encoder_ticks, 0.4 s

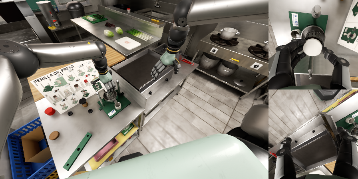R joints -42 138 42 107 -69 29 56, 514 -302 332, 0 0 -100, 0 100 0, 126, tips 0 -75 145, 23 74 147, 0 74 147, -23 74 147. L joints 102 5 -121 67 -67 22 2, 625 58 179, -1 1 -100, 87 49 0, 52, tips 0 33 144, 23 -30 146, 0 -36 147, -23 -28 146. Torso joints 856. Base. Camera 131 -20 726, 61 -15 -78, -24 -97 0
1575,3615,2529,3270,1262,2375,2683,126,0,-75,145,23,74,147,0,74,147,-23,74,147,3207,2109,676,2808,1282,2301,2071,52,0,33,144,23,-30,146,0,-36,147,-23,-28,146,856,0,0,2048

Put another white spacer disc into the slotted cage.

1574,3615,2529,3269,1262,2375,2682,126,0,-75,145,23,74,147,0,74,147,-23,74,147,3202,2108,675,2805,1285,2298,2071,37,0,24,143,23,-27,145,0,-24,145,-23,-28,145,855,0,0,2048
